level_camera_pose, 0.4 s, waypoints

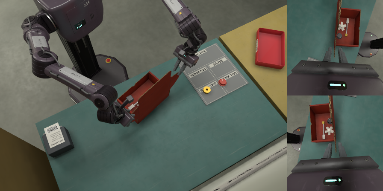R -79 1062 393, 34 88 33, 70 0 -71, 21. L 152 1061 619, -34 88 -33, -69 0 72, 21. Base. Camera 2078, -1 91 42, 100 2 0
R480765348534588533570500429021 L538765405466588467431500572021 B500500500

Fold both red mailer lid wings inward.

R484774352 L535774402466588467430500572021
